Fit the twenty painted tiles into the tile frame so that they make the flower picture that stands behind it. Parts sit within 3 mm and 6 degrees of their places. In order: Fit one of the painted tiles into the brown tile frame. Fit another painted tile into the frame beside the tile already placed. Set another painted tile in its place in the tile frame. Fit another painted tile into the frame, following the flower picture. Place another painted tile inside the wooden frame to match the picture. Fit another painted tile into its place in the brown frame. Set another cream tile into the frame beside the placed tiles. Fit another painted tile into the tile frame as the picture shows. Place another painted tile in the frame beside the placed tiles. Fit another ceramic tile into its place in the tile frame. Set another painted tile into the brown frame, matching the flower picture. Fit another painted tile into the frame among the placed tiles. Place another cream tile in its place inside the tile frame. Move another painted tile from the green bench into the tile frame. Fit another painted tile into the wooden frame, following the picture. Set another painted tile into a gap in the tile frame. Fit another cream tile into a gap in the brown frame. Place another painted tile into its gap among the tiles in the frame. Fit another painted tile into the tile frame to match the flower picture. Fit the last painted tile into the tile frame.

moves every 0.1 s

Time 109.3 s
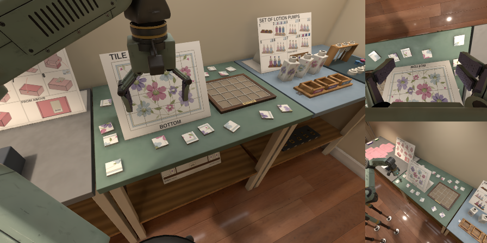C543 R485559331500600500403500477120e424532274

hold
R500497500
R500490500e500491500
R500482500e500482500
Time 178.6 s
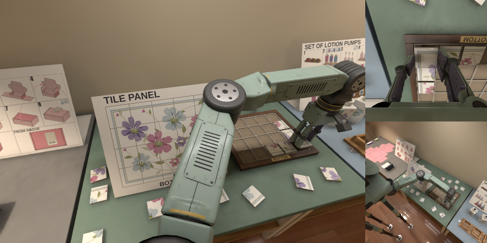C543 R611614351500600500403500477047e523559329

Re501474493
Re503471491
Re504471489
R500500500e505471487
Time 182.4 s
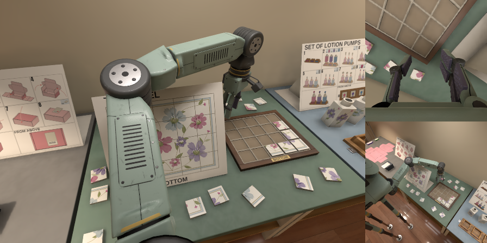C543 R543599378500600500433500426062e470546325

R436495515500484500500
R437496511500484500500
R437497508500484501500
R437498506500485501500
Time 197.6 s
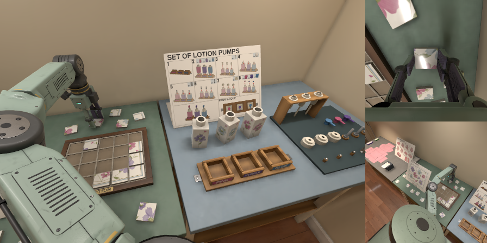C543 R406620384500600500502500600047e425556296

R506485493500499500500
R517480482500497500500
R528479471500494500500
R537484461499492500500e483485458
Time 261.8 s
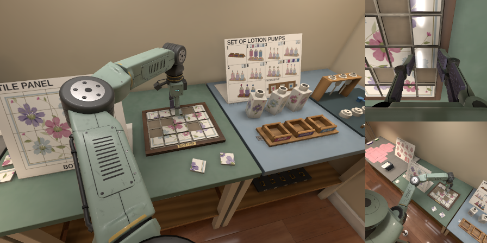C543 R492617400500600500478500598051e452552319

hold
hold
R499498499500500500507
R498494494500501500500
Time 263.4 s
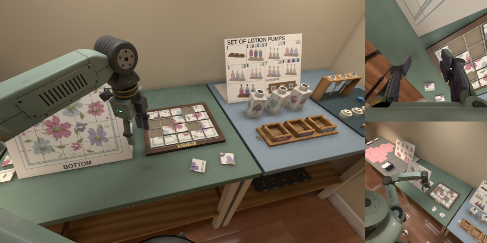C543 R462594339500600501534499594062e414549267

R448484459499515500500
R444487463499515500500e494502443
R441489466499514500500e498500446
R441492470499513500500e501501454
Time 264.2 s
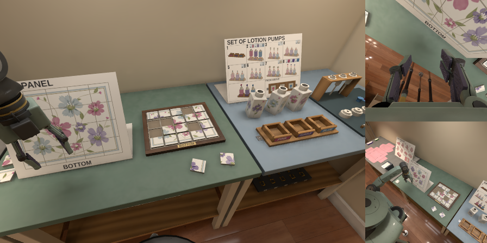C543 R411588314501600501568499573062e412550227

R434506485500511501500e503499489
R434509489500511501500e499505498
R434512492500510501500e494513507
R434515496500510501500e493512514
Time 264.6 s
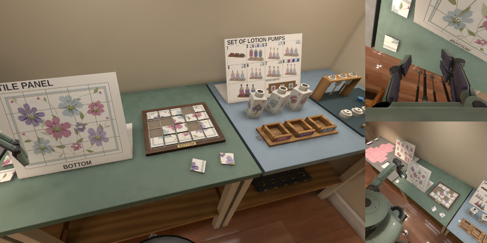C543 R383592309501600500579499562062e412552225

R434518501500510501500e492513522
R437521509500510502500
R440525517500510502500
R448527529500511502500
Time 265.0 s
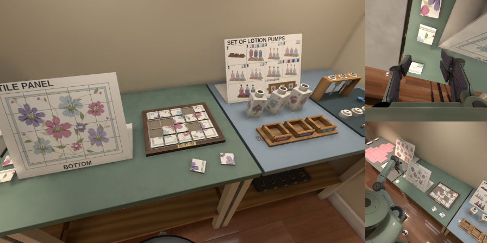C543 R356601313502600500587499549062e408558239

R459528541500510501500
R476525550500508502500
R491522551500507502500
R500516539
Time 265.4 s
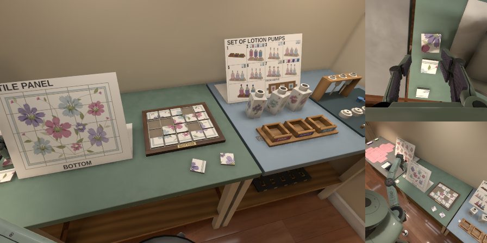C543 R348611332502600500592499538062e410563267

R503513525500502502500
R502508512
hold
hold
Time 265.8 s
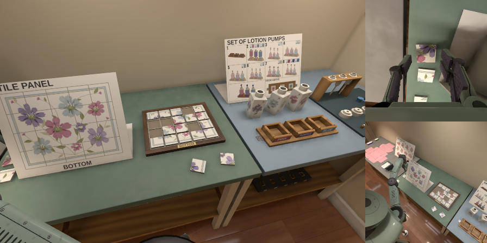C543 R348614336500600500593500538062e411565273

hold
R501500501
R501501501
R500506501
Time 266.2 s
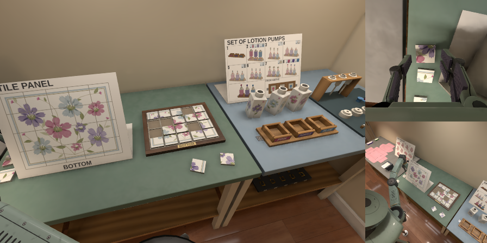C543 R349614337500600500593500538062e411565272

R499513500
R499516500
R500514499
R500509500
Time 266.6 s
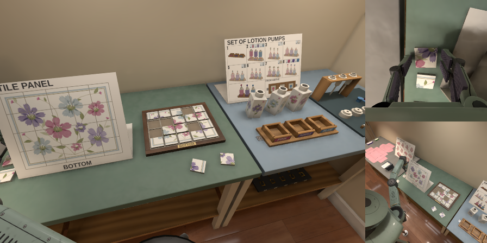C543 R348620337500600500593500538062e410568272

R500505500500500500482
hold
hold
hold
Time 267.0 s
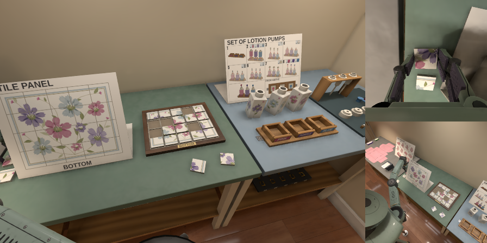C543 R348621337500600500593500538048e410568272

hold
hold
R500498500
R499492497
R498485491500499500500
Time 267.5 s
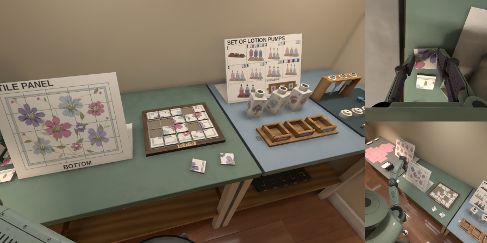C543 R348619336500600500593500538047e410568271

R496478477500496500500
R497474463500492500500
R506473453501488499500
R519474451501487499500
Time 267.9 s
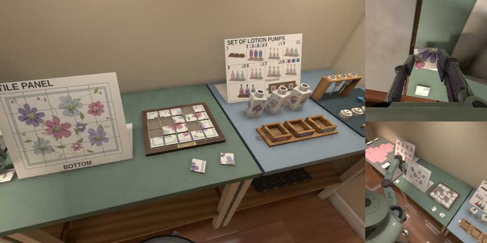C543 R348609323499600500588500547047e408562255

R534477457500486499500
R547478467499485499500
R555482479499485499500
R560485487499486498500
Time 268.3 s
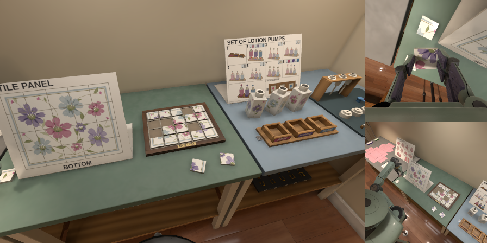C543 R366600308498600500576501565047e409557230

R562489495500487498500
R562491500500488498500e506494482
R564492504500488499500
R563494508500488499500
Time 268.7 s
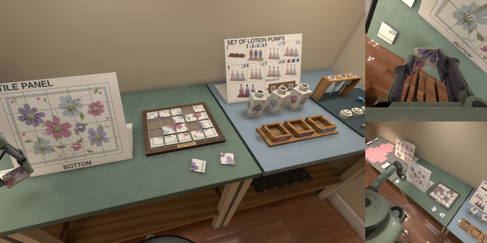C543 R393596307499600500563501578047e413553220

R563496511500488499500
R564498514500489498500
R563499517500489498500
R561500519500488499500
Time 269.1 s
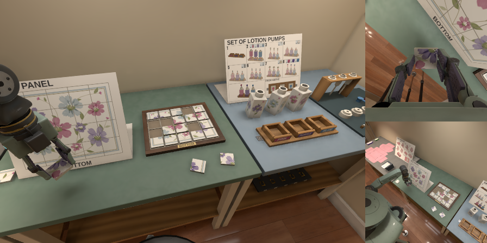C543 R419595312499600500549500587047e414547223

R561502522500488499500e500485528
R560504524500488499500e494499538
R558506527500488499500e493503545
R557508530500488499500e494507554
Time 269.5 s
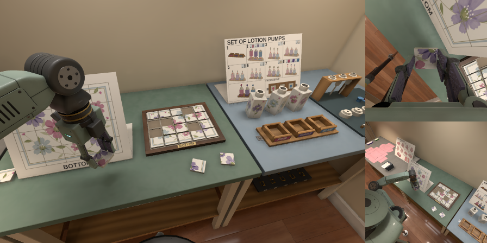C543 R445597322499600500532500595047e413544239

R553509533500488499500e499504557
R551511538501487499500e503507562
R546512542501486500500e508508564
R541513545501486500500e514505562
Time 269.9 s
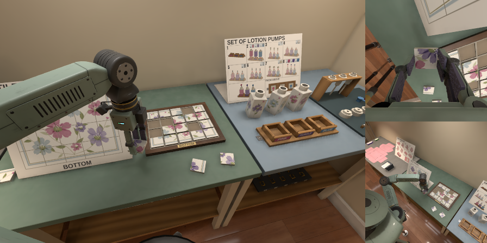C543 R466601338500600499514501599047e414546265

R536513550501486500500
R530513553501487500500
R523514556501487499500
R517514558501487500500
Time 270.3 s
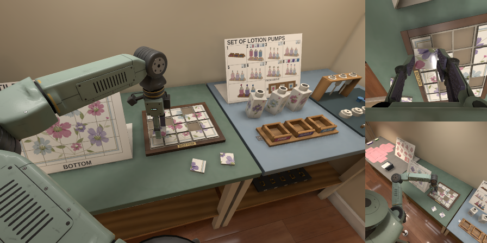C543 R480607360500600499494501600047e424547289

R510513556502488500500
R505512551502490500500
R501511538501493500500
R499510524501496500500
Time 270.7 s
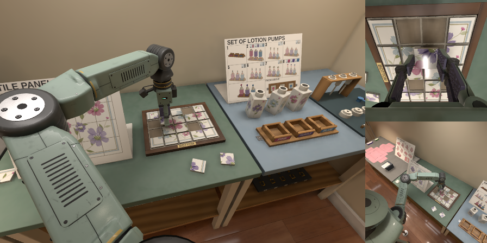C543 R483612380500600499479501598047e434550305

R498506511
R498501504501499500500
R499499501
hold
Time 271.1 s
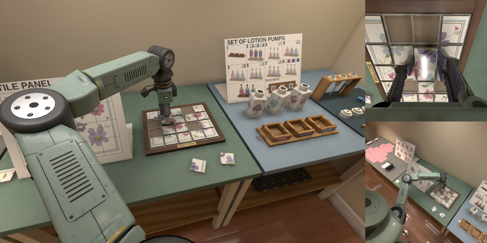C543 R483614383500600500477500597047e435551306

R499500500
R498502500
R498505501
R499506501
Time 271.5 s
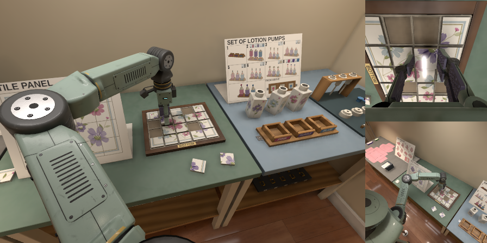C543 R482615383500600500477500597047e435552306

R500505500
R500504500
R500502500500500501510
R500501500500500500507
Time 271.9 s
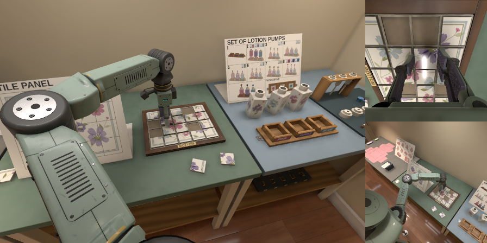C543 R482617384500600500477500597049e435553306

hold
R500500500500500500500
R500499499500500500507
R500493495
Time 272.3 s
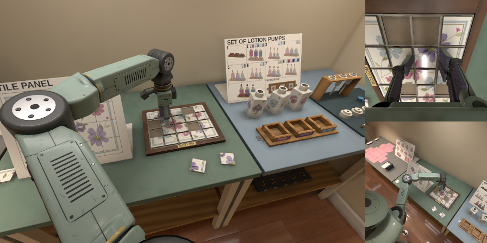C543 R482616383500600500477500597057e435553306

R500486488e494495492
R499481473
R497480458
R493482447
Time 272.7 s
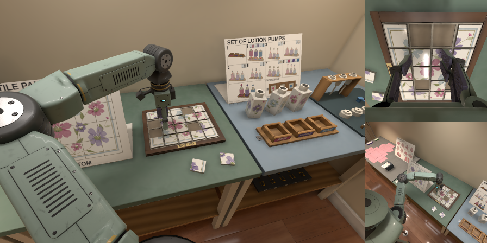C543 R481609370500600501477499597062e430548298

R489485440
R482488438
R476489439e475495443
R469491444e477501441
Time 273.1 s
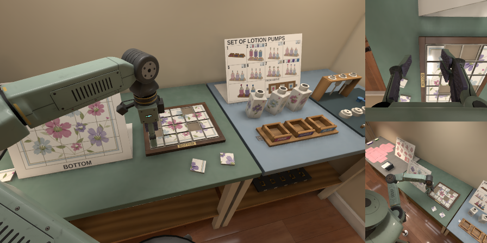C543 R473603344500600501477499597062e419543275

R462493449e480504437
R454494453e484508435
R448495458e489512437
R445497465e493514442
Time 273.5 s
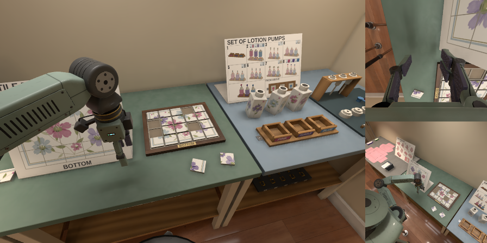C543 R453601325500600501477499597062e411546248

R442500469e497515448
R440501474499499500500e499515455
R438502476e501515462
R438503479
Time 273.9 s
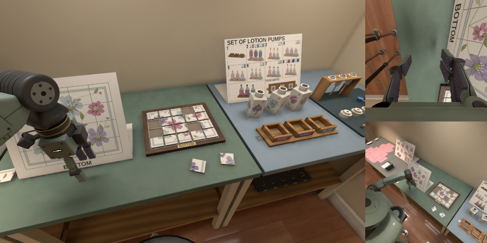C543 R427601314501600500476500597062e411553227

R437504481
R436505481
R437507481500500501500
R437508481
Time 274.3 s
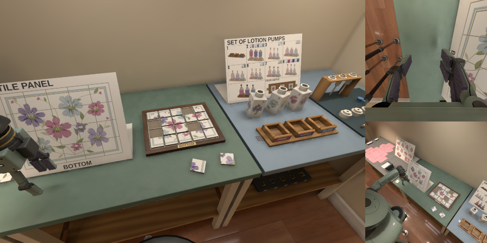C543 R401604306501600500476500597062e412558218

R436509480
R438511479
R439512477
R444513478e498512500
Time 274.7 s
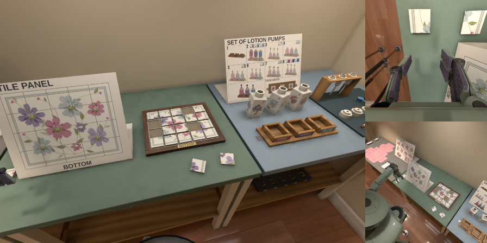C543 R375608296501600500476500597062e412562216

R451514479
R465514484
R479512490
R490508496
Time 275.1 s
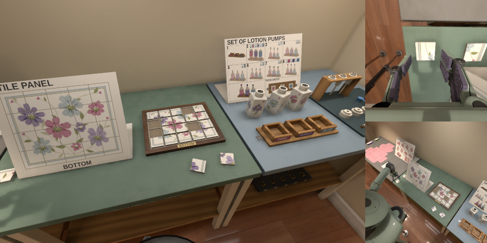C543 R362613290501600500476500597062e411566216

R497503499500499501500
hold
hold
hold
hold
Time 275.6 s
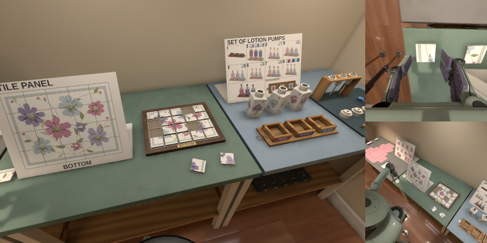C543 R362613290500600500476500597062e411566216

R499507500
R499513500
R499516500
R500514499
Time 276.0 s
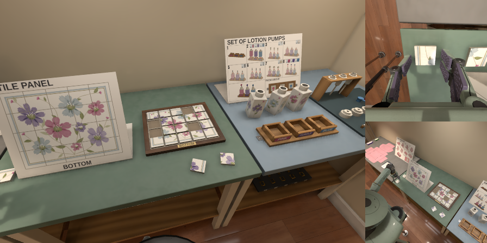C543 R361618290500600500476500597062e411568215

R500509499
R500504500500500500482
hold
R500501500
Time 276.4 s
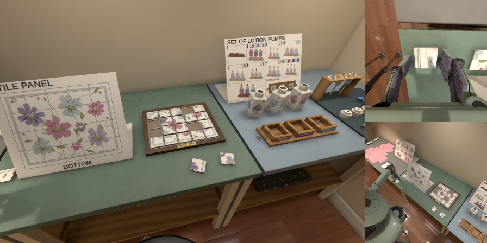C543 R361620290500600500476500597058e411569215

hold
hold
hold
R501499501500501500500
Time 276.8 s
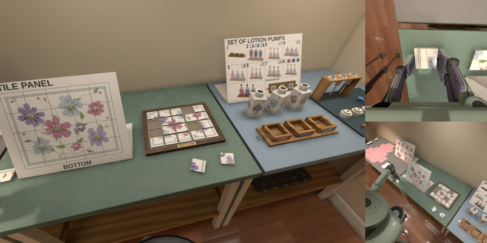C543 R361620290500600500476500597047e411569215

R504493503500502500500
R509485506500505500500
R521480512500512500500
R535479518500519500500
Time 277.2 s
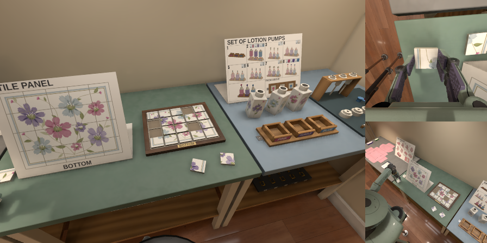C543 R368614294500600500488500599047e411567215

R546479522500524500500
R552481522500526500500
R555483521500527499500e503480502
R555485520500527499500e502479506
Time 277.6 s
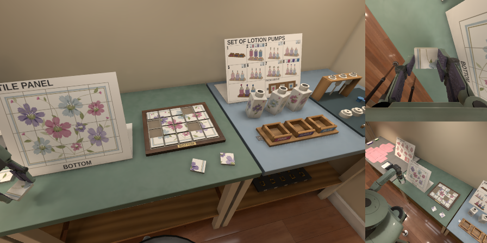C543 R390606303499600500527500596047e412561216

R556486519500527499500
R557488519500528499500
R558489519500528499500
R556490520500527499500
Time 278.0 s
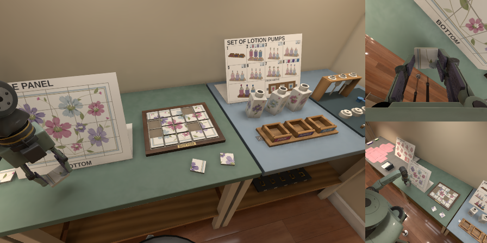C543 R415601311499600500563500578047e411556221

R556491521500528499500
R555492522500528499500
R555494523500528499500
R555496525500529499500
